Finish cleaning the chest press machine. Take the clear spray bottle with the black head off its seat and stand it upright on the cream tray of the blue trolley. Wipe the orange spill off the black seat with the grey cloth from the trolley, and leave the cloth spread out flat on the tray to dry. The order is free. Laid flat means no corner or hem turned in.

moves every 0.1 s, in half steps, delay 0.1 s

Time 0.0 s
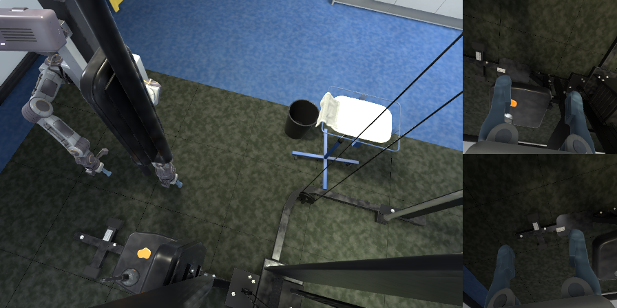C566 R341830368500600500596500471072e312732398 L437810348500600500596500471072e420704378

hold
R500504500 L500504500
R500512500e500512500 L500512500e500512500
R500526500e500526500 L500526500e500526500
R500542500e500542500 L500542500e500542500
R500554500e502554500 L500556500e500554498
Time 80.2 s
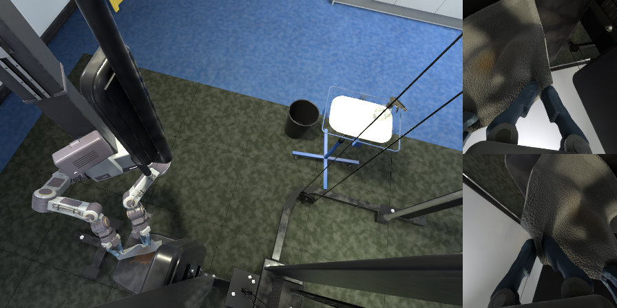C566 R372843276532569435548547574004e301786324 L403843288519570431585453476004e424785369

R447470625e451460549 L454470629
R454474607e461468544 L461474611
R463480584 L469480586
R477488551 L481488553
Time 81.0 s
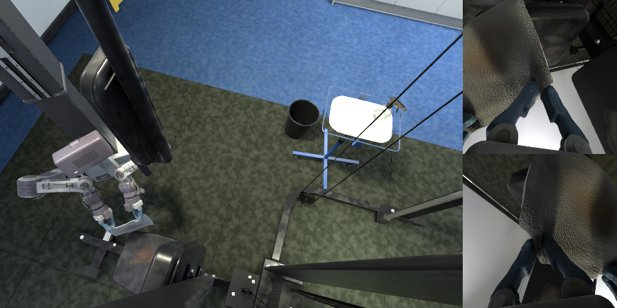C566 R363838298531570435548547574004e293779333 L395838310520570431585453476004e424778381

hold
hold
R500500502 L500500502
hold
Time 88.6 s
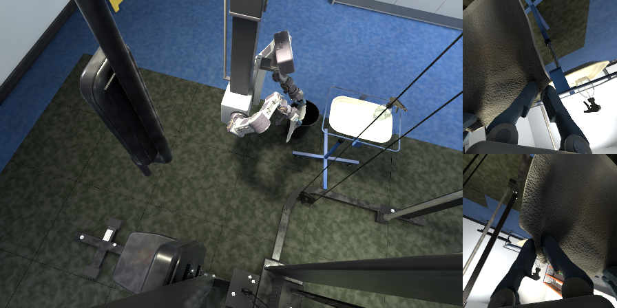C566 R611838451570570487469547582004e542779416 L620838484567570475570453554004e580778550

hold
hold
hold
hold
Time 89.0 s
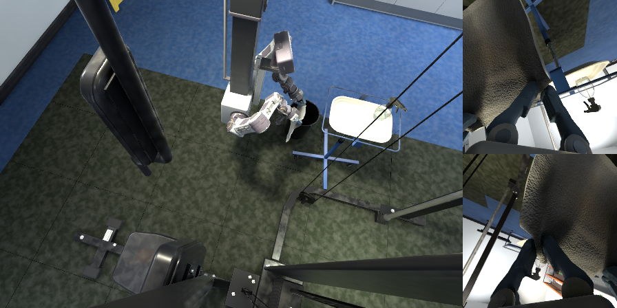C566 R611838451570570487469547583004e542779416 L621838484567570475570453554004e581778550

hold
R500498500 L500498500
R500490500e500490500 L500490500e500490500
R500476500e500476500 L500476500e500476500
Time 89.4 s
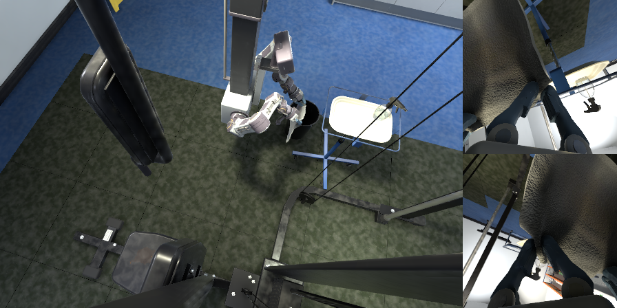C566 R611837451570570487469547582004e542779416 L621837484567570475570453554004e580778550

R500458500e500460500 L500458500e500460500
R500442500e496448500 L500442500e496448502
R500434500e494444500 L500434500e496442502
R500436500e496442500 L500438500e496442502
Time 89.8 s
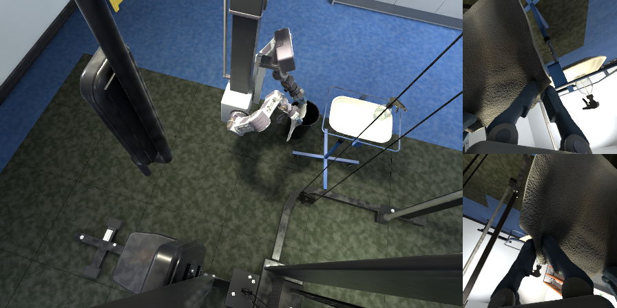C566 R611831451570570487469547582004e541771416 L621830484567570475570453554004e580771550

R500440500e498444500 L500440500e498444500
R500446500e500446500 L500446500e500446500
R500446500e500446500 L500446500e500446500
R500446500e500446500 L500448500e500446500
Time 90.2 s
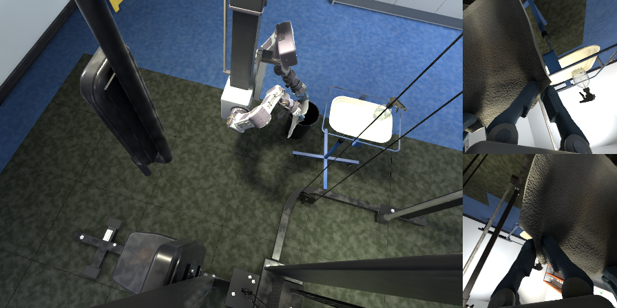C566 R611820451570570487469547582004e541762416 L621820484567570475570453554004e580762550

R500446500e500446500 L500446500e500446500
R500454500e504448500 L500454500e504448498
R500468500e508456500 L500466500e506456496
hold
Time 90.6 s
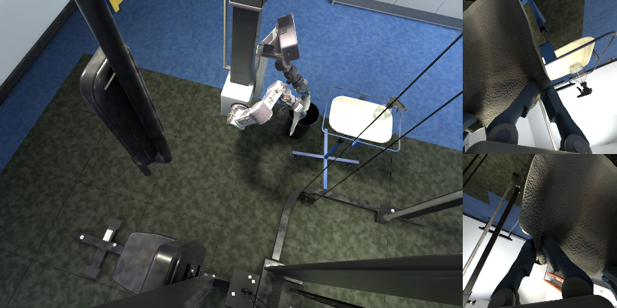C566 R611812451570570487469547583004e541754416 L621812484567570475570453554004e580753550

hold
hold
hold
hold
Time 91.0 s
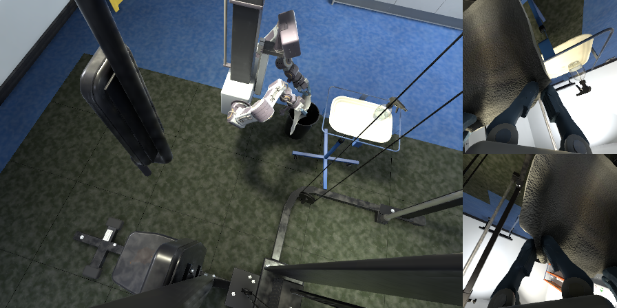C566 R611811451570570487469547582004e542752416 L620811484567570475570453554004e581752550

hold
B506503500
L500500500 B516508500
B528515499
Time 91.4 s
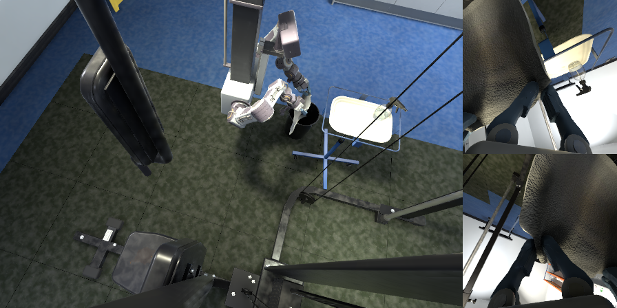C566 R612811451570570487468547582004e545752416 L621811484567570475570453554004e584752550

B539520499
B547524499
B552527500
B555529499
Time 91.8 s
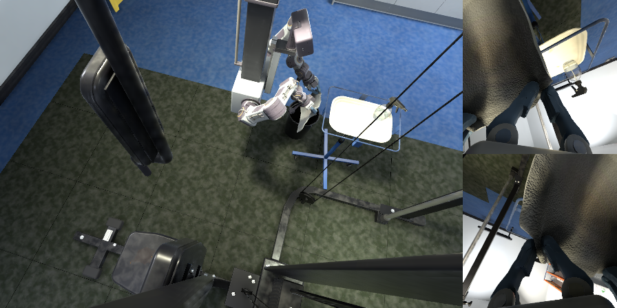C566 R632811455570570487469547583004e566752420 L641811488567570475570453554004e605752555

B556529499
B554528499
B549526500
B542522500
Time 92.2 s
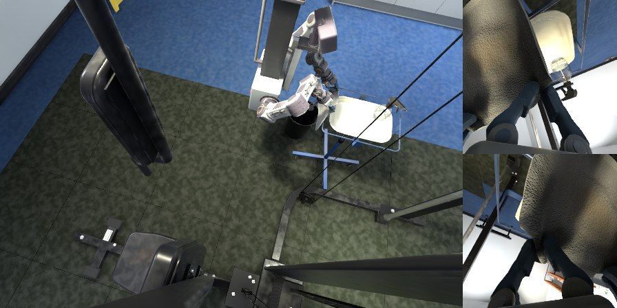C566 R659811460570570487469547583004e591752426 L668811493567570475570453554004e631752560

B533517499
B523512499
B511506500
hold
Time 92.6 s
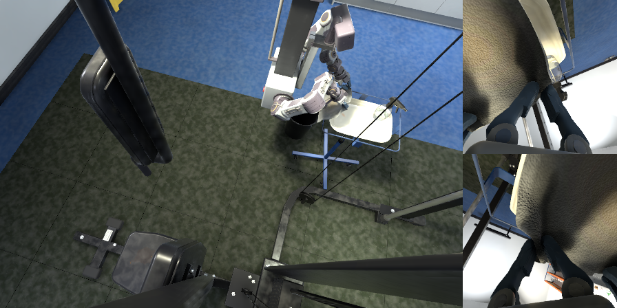C566 R674811463570570487469547583004e603752428 L683811496567570475570453554004e643752562

hold
hold
hold
hold
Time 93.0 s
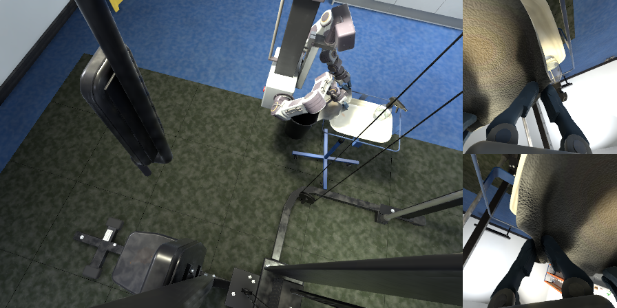C566 R672811463570570487469547583004e603752428 L682811496567570475570453554004e642752562

hold
hold
hold
hold
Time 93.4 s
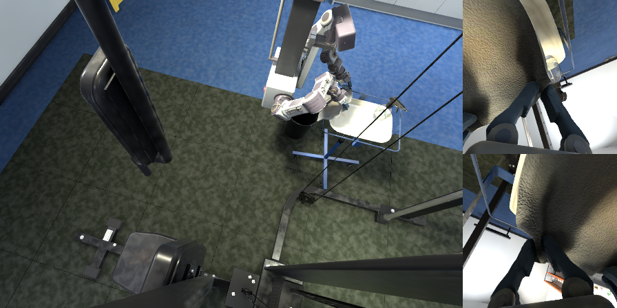C566 R672811463570570487469547583004e603752428 L682811496567570475570453554004e642752562

hold
hold
hold
hold
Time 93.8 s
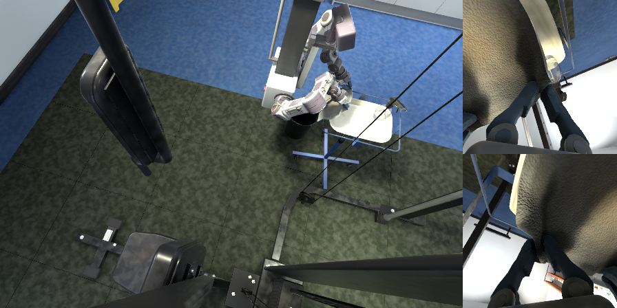C566 R672811463570570487469547583004e603752428 L682811496567570475570453554004e642752562

hold
hold
hold
hold
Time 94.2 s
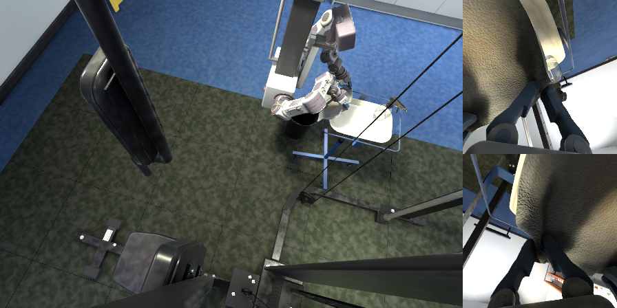C566 R672811463570570487469547583004e603752428 L682811496567570475570453554004e642752562

R517520491505498510500 L517520491501502510500
R537540484507498518500 L537540484503502520500
R555558475512498525500 L555558477504502528500
R564564472512498529500 L565566474504504532500
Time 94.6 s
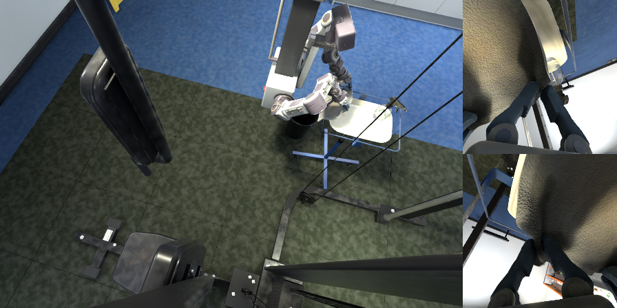C566 R675815462566574489466543584004e607755426 L685815495562574475573457553004e647755560

R566568472514496529500 L567568474504504532500
R567568474514496527500 L569568476502504530500
R571566476514496525500 L571568476502502528500
R573564478511498523500 L573566478502502526500
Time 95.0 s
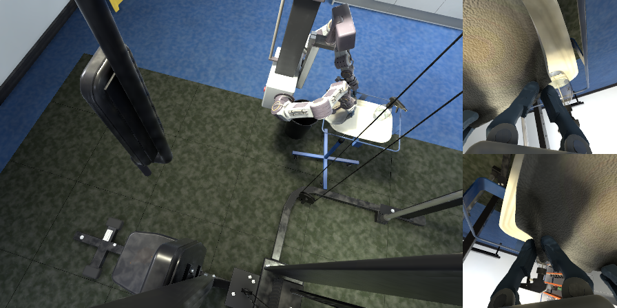C566 R686826458553585496458531586004e616763425 L696826490547585476581469550004e656762555

R573562480511498521500 L573562478501502524500
R571560480511498517500 L571560480499502522500
R569556480511498515500 L569556480499502518500
R567550482511498511500 L567552480499502516500
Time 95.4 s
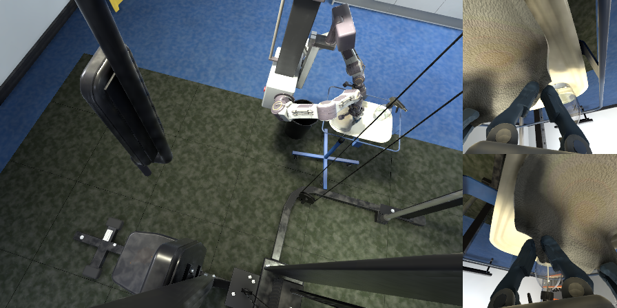C566 R699837454541591502454518587004e626770428 L709837486534591476585482549004e662771548

R567548482509498510500 L565548480497502514500
R563546482509498510500 L563546482497502512500
R557542485506500508500 L555544485499502510500
R549540487504500508500 L547540487501500510500
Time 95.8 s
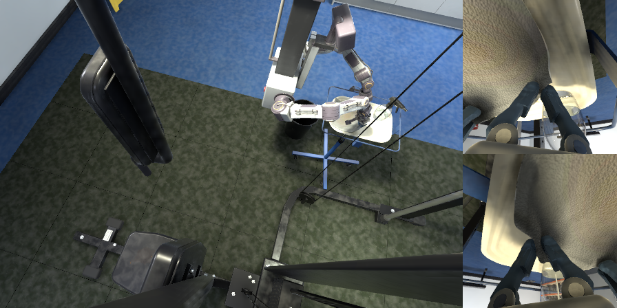C566 R708844451536593507453512587004e634779433 L718844483527593475586488549004e665780539

R541538488502500508500 L541538488502500508500
R535534490502500508500 L535534488502500508500
R526524494 L525522490
hold
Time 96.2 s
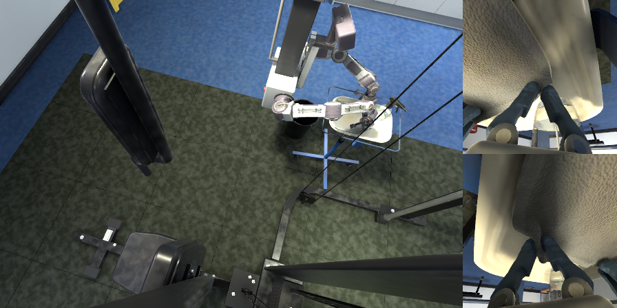C566 R716850449531595509452508587004e639787440 L725850481521595476587493549004e665789531

hold
L500502500
hold
hold
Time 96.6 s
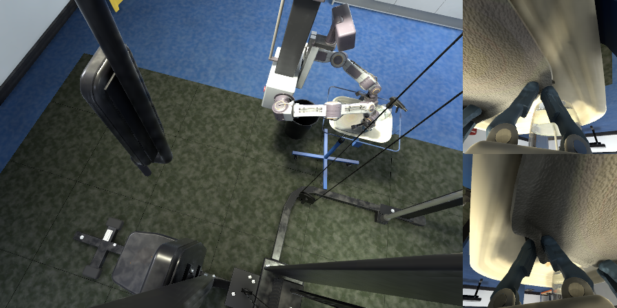C566 R716851449531595509452508587004e640788441 L725851481521595476587493548004e665790530

hold
hold
hold
R500498498
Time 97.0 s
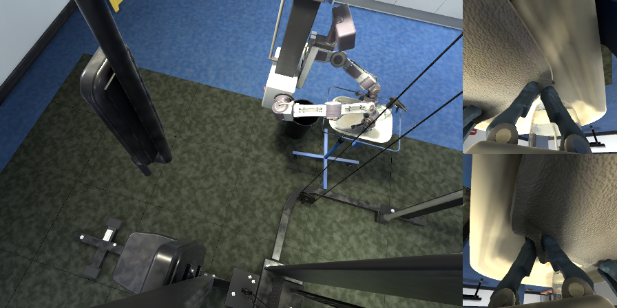C566 R716851449531595509452508587004e640788441 L726851481521595476587493549004e665790530

hold
hold
hold
R502500498500500500540 L504500502500500500540
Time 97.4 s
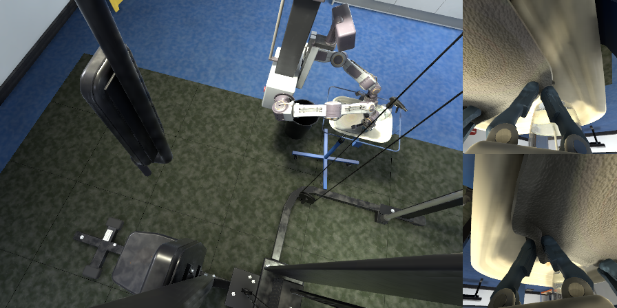C566 R716851449531595509452508587004e639788441 L726851481521595476587493549004e665790530

R504500494500500498500 L506500504498500498500
R507500490500500496500 L510500505498500496500
R509500487 L514500507498500494500
R509500485498500494500 L514500507
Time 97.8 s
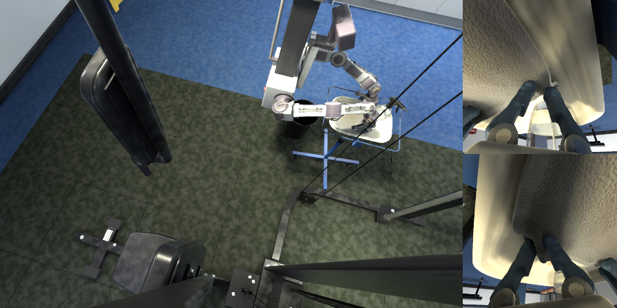C566 R717851447532594509452509587018e639788440 L727851482523594475587492549024e665790531

R507500486 L514500507500500494500
R505502488498500494500 L512498505
R504498492 L508492506498500496500
R496478496500504494500 L498472506498496494500
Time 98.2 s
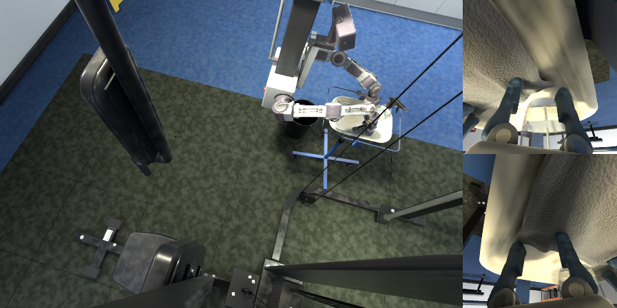C566 R718851445535593508452511587045e639788439 L729850483525594475587490549044e665790531

R486454501500508494500 L489450509496492494500
R476434505500512492500 L477434509496488492500
R464426508500516494500e462442468 L465428512496484494500
R445424511502520502500e460442472 L443426519500480502500e485436543
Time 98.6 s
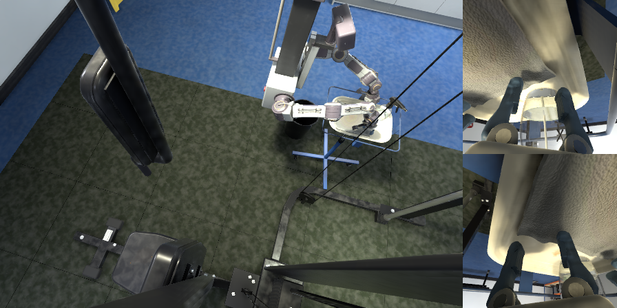C566 R715842446539592505458513590044e635780435 L726841484530592475583488554044e665781537

R423426515503526512500 L424428529505474514500
R401428516503530522500 L404430538509470521500
R385432517504534528500 L392432543512466527500
R375432520506536532500 L384434545514464529500
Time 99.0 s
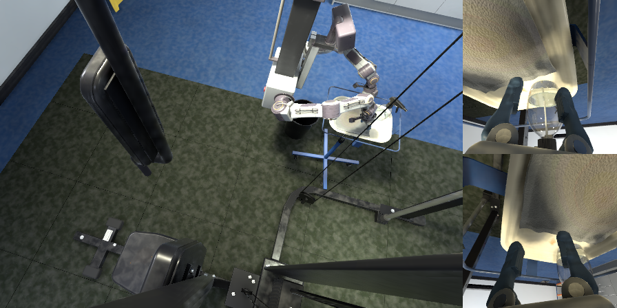C566 R704831448534594502470509595044e628770432 L715831489527594480576491564044e661771544

R373434520506536534500e446438503 L382436545514464531500
R373434520506536534500e439432514 L383436547514464531500e445434521
R377436519504536534500e433432520 L384438545512464529500e435432520
R391446517504532530500e441444520 L400446540512468525500e441442516
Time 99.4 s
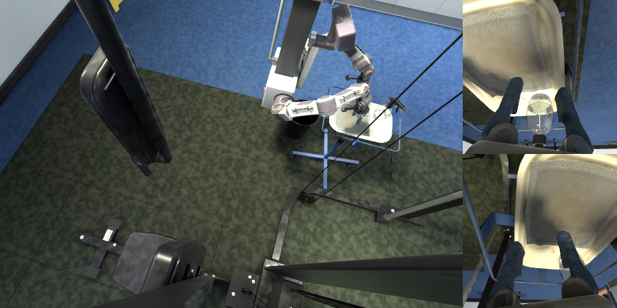C566 R681819451516599500490502600044e618760433 L694819497514599492561498579044e653760548

R413458513503526524500e453460519 L420458533509474521500e453460511
R446474507503516516500e471476512 L451474521507484516500e470476504
R474486504
hold
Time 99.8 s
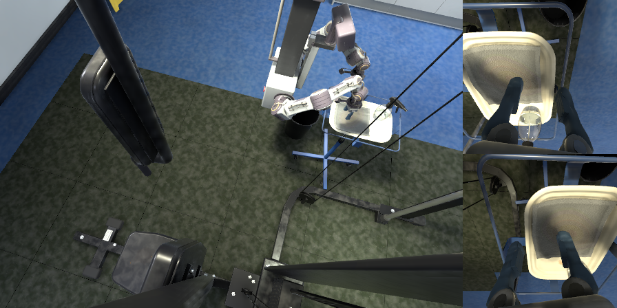C566 R671814453507600500501500600044e612755434 L684814501506600497552500585044e647755550

hold
hold
hold
hold
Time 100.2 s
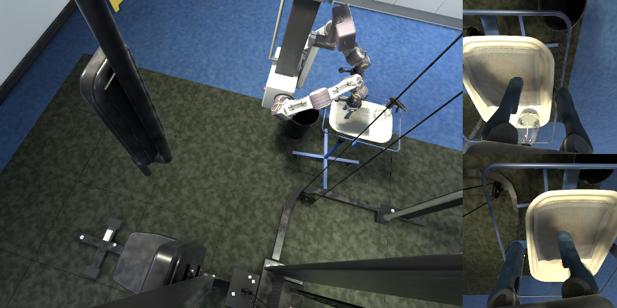C566 R670813453505600500502500600044e612754435 L684814501504600497552500586044e646755549

hold
hold
hold
hold
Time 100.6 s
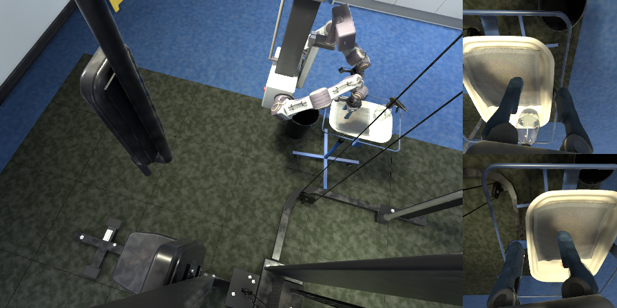C566 R670813453505600500502500600044e612754435 L684814501504600497552500586044e646755549

hold
hold
hold
hold
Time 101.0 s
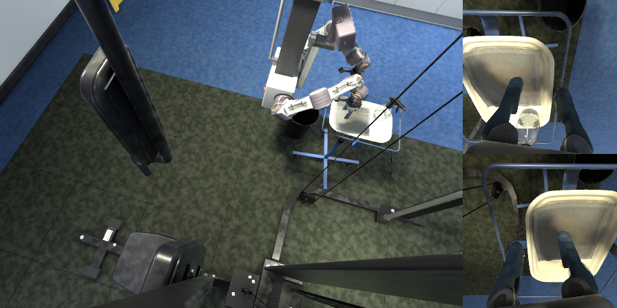C566 R670814453505600500502500600044e612754435 L684814501504600497552500586044e646755549

hold
hold
hold
hold
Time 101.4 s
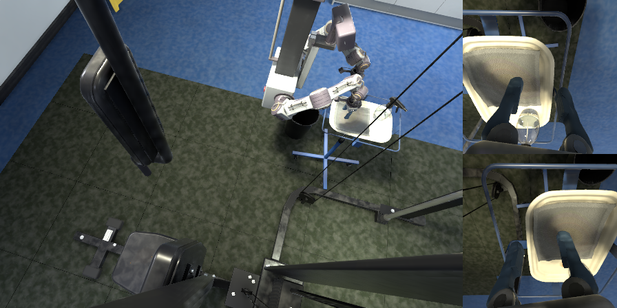C566 R670814453505600500502500600044e612754435 L684814501504600497552500586044e646755549

done
